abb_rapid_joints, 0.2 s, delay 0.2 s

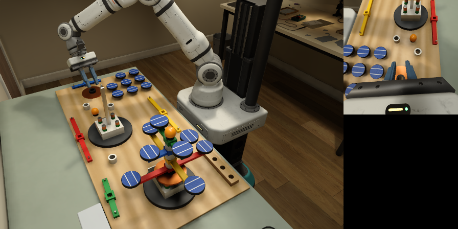R joints 32 32 90 26 84 40, 528 -178 928, -10 58 -81, 99 16 0, 26. Torso joints 384. Camera 708 792 1508, -39 -67 -63, -87 50 0
MoveAbsJ [32.1,32.1,90.0,26.3,84.5,39.7], vmax, fine, tool0;
g_MoveTo 25.7;
Set_torso [383.6];

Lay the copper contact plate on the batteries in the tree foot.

MoveAbsJ [34.8,36.2,85.2,24.0,86.3,36.3], vmax, fine, tool0;
